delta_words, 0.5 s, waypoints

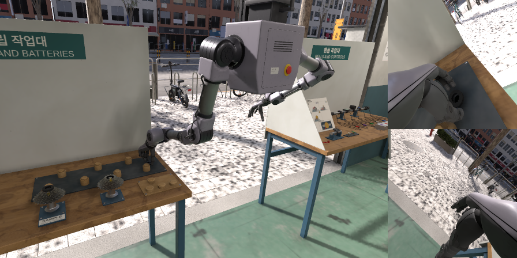R 457 464 1616, 0 100 0, -62 0 79, 96, tips 15 -12 123, 26 105 124, 5 106 125, -16 106 122, -40 102 103. L -246 641 1253, 0 100 0, 62 0 -79, 52, tips 15 -13 124, 23 -80 125, 5 -81 126, -11 -40 66, -27 -38 60. Base. Camera 666, 1 33 94, 100 -3 0

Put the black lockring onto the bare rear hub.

L down 8 open 1t500500500i500500500m500500500r500500500l500500500 B500500500
